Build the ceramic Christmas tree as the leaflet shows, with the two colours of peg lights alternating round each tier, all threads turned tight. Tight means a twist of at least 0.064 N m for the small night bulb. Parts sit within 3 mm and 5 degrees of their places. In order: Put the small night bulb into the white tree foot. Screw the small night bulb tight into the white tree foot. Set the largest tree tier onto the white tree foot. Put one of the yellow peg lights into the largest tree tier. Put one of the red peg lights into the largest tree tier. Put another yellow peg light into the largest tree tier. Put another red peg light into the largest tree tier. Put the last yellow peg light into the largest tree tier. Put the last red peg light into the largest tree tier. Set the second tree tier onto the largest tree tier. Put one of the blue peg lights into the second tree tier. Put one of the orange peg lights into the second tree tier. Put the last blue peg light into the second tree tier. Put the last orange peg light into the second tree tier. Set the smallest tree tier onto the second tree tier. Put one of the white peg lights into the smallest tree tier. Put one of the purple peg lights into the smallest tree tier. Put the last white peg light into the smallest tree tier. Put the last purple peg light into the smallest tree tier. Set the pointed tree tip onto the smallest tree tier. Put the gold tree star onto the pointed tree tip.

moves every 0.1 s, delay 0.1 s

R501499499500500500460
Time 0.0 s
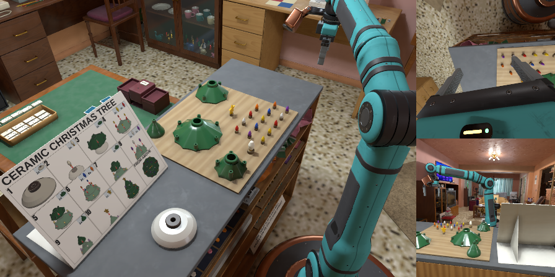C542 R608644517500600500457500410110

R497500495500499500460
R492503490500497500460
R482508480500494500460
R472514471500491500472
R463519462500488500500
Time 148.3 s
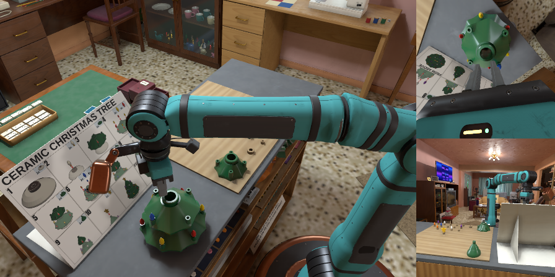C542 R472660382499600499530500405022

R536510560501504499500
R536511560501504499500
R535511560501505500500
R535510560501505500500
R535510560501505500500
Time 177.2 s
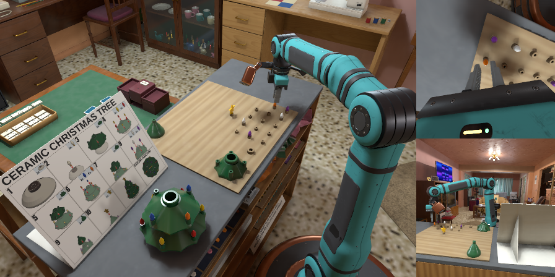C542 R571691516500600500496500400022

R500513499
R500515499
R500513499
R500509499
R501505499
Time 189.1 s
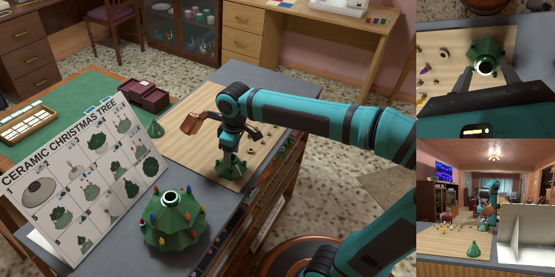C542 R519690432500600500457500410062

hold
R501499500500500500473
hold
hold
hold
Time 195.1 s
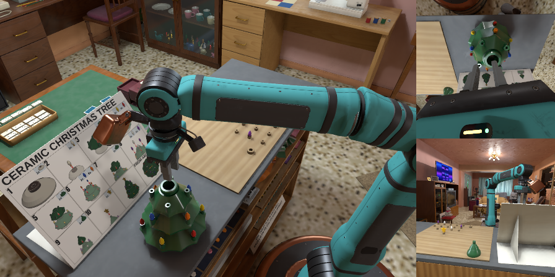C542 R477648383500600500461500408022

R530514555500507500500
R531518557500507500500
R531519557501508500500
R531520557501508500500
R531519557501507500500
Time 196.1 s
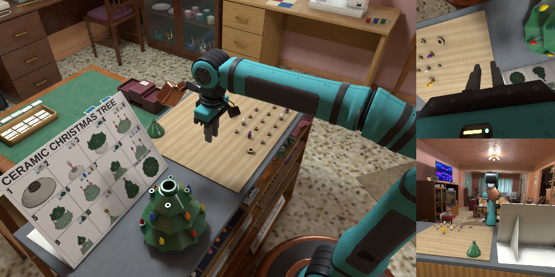C542 R505664433499600499441498419022

R531520557502508499500
R531519557502508500500
R531519558501507500500
R531519558501507499500
R531520558501507499500
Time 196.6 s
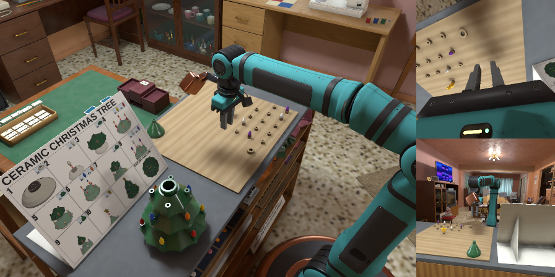C542 R518673458499600499432499426022

R531519557501507499500
R530519557501507500500
R529519556501507500500
R528519552501507499500
R522522541501506499500
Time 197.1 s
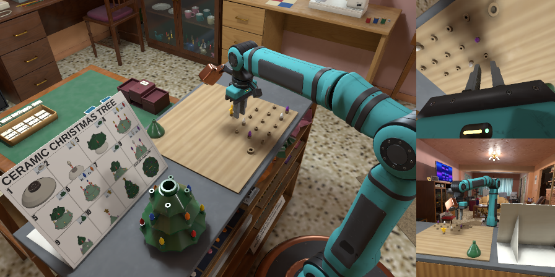C542 R531682482499600499425499434022

R516525528
R509523515
R504517506
R501508501
hold
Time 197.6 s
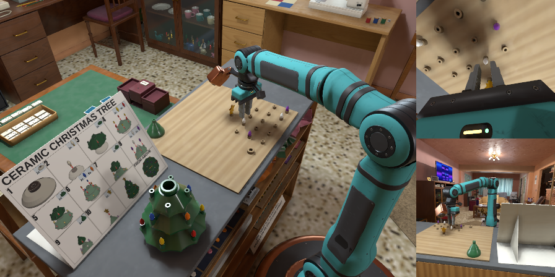C542 R536690490500600499423500436022

hold
hold
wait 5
R501503498
R501507498500501500500
R501513498
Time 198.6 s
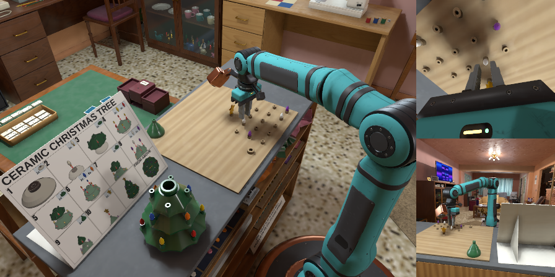C542 R536692490500600500423500437022

R500515499
R500513499
R500509499
R500505499
hold
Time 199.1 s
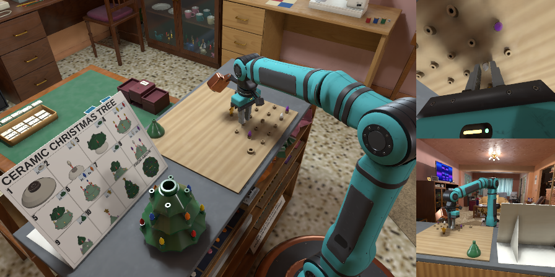C542 R536697490500600500422500437022

hold
R501498499501500500487
hold
hold
R500499499500500500497
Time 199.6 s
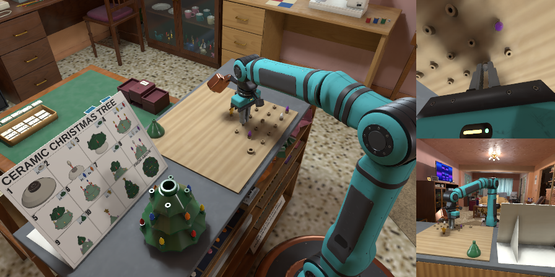C542 R536698490500600500422500437011

R500499499500500500497
R500499499500500500497
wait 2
R501491498
R500483497
R497470491
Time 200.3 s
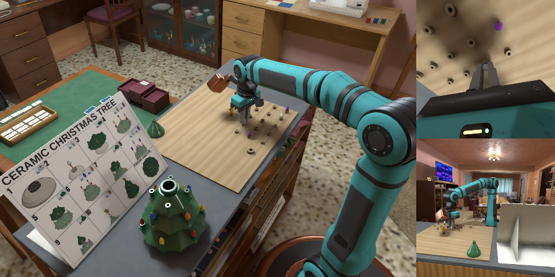C542 R536697490500600500422500437011

R492463481500502500500
R485463466500504500500
R479469453500506500500
R475475444500506501500
R474477441500507501500
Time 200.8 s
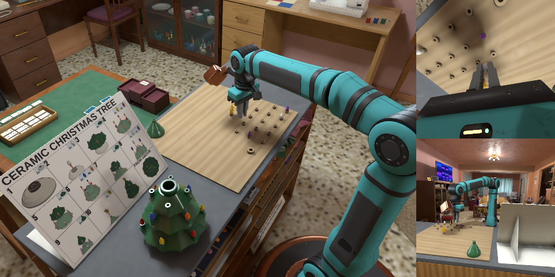C542 R531684480500600500420501440011

R474477440499507501500
R473477440499507500500
R473477441499507500500
R473478441500507500500
R473478441500507501500
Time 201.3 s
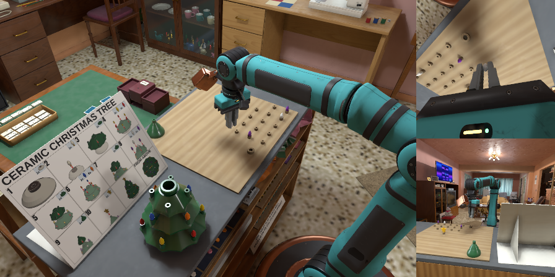C542 R517673453500600500414501450011

R473478440499507501500
R473477440499507501500
R473478440499507500500
R473478441499507500500
R473478441499507500500
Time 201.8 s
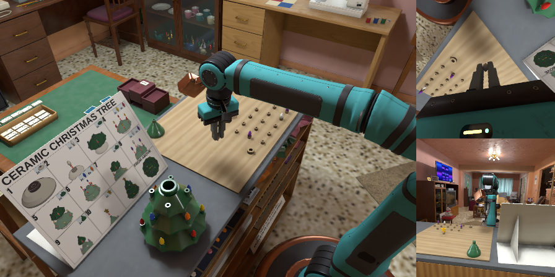C542 R505664427500600501409501459011

R473477441499507501500
R473478441499507501500
R473477441499507501500
R473478441499507500500
R473478440499507500500
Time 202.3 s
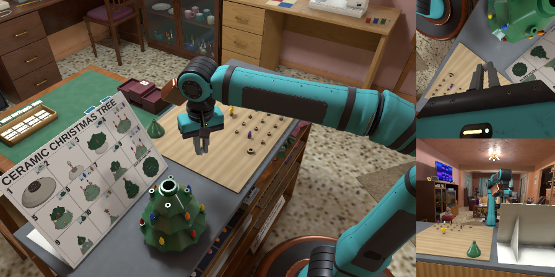C542 R492655402500600501405500469011

R473478440499507500500
R473478441499507500500
R473480442499506500500
R476488446499506500500
R478499452499505501500
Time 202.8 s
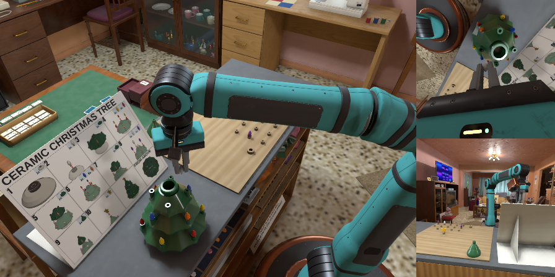C542 R480646377501600501402501479011

R485514466499504501500
R490525479
R496526490
R498519496499501500500
R501510499
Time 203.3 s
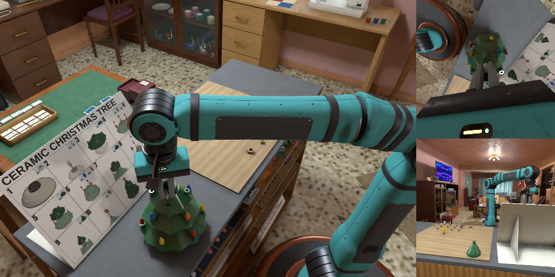C542 R474653366500600500401500483011

R501503500
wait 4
R501499501
hold
hold
R502499501
hold
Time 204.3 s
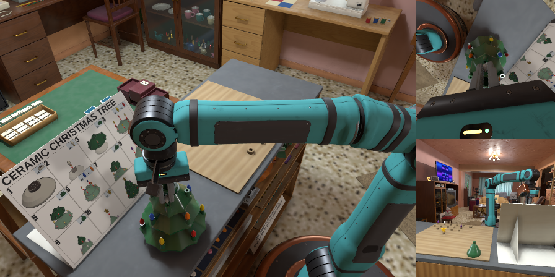C542 R474655366500600500401500484011

hold
R501499500
R501501499
R501504499
R501507499
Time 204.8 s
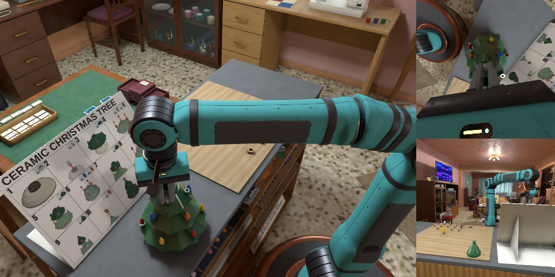C542 R474655366500600500401500484011

R501508499
R501507500
R501506500
R501505500
hold
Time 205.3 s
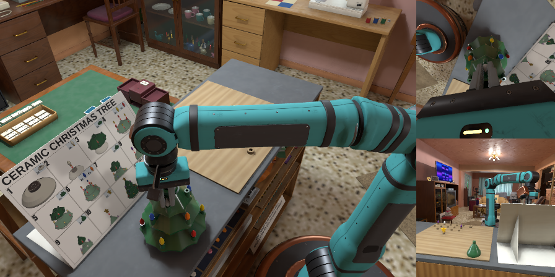C542 R474659365500600500401500484011

hold
hold
R502499500500500500511
hold
hold
hold
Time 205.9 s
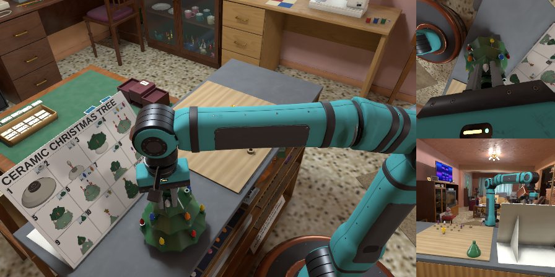C542 R474659365500600500401500484022

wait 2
R501492500
R501483501
R502470503500499500500
R505463508500498500500
R512468519500496500500
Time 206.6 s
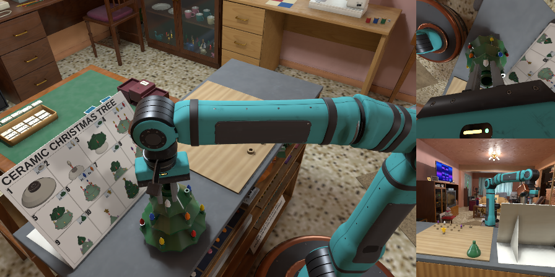C542 R474651366500600500402500483022

R520481531500494500500
R527499543500493500500
R531511550500491500500
R533518554501491500500
R533520555501490500500
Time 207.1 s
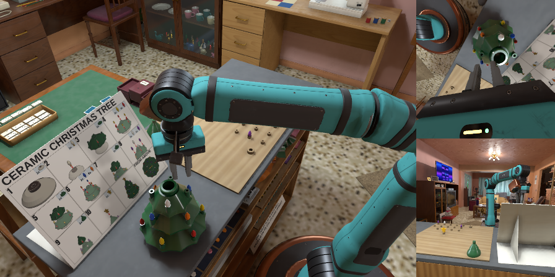C542 R485650384500600499404500472022

R533520555501491501500
R533520555501490500500
R534520555501490500500
R534521555501490500500
R533521555501491500500
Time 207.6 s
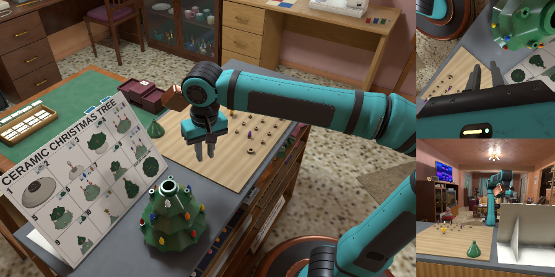C542 R498658405500600499409500459022

R534521555501491500500
R533520555501490500500
R534521555501490500500
R533521556501490500500
R533521556502491500500
